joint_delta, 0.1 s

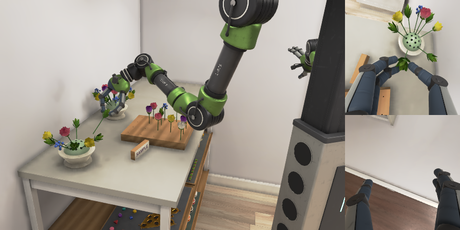R joints 17 -6 138 -12 -92 -19, 537 -380 1162, 94 -25 -22, 29 31 90, 126, tips 0 -75 146, 12 74 147, -12 74 147. L joints 25 13 101 -50 -77 -165, 451 568 1027, -36 47 -81, 57 80 21, 18, tips 0 20 145, 12 -18 147, -12 -12 147. Torso joints 708. Base. Camera -649 676 1471, 87 -30 -39, -31 -95 3

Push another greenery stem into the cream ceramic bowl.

Ri500500500m500500500 L503500466473531520485t500494499i500506498m500505498 B500500500
